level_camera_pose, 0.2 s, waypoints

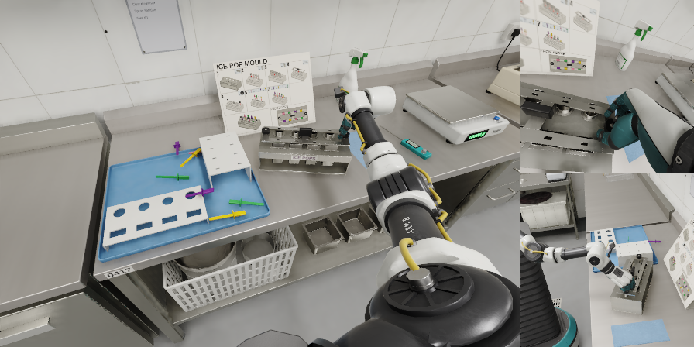R 284 523 732, -25 97 8, 32 0 95, 16, tips 15 25 124, 15 68 125, 7 43 74, -10 40 66, -21 39 59. Base. Head -34 45. Camera 1562, 0 70 71, 100 0 0
R571631433475597508532500595016t500500500i500500500m500500500r500500500l500500500 B500500500 E500500

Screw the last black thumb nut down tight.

R574631432475597508532500595016t501501500m499500500
